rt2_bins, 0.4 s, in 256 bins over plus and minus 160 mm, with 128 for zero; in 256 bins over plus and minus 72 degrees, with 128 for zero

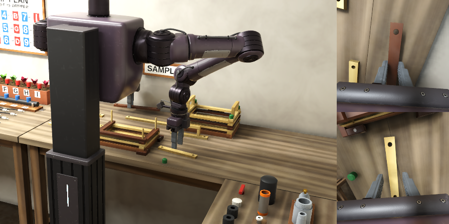R 266 -230 842, 0 0 -100, 99 -13 0, 41. L 629 153 838, 0 0 -100, 99 15 0, 21. Base. Camera -1244 -744 1535, 89 33 -33, 36 -93 4

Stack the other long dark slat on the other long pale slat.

0 128 128 128 128 128 128 160 71 106 191 128 128 126 253 128 128 128
